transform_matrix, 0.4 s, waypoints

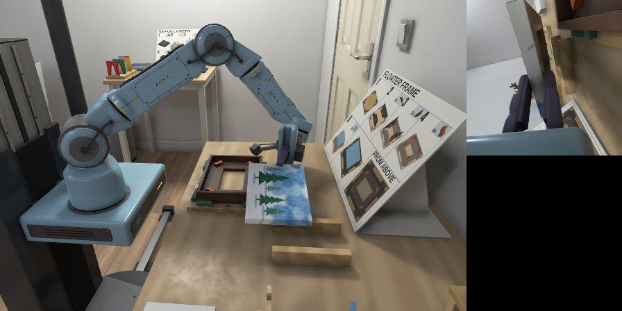R 558 -15 879, -25 -95 -17, -1 18 -98, 15. Camera 525 -696 1249, -11 89 -44, 99 11 -3
matrix: -0.968 -0.006 -0.251 0.558 0.246 0.179 -0.953 -0.015 0.051 -0.984 -0.172 0.879; gripper: 0.015

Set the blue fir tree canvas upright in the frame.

matrix: -0.967 -0.006 -0.255 0.468 0.250 0.176 -0.952 0.108 0.051 -0.984 -0.168 0.886; gripper: 0.000
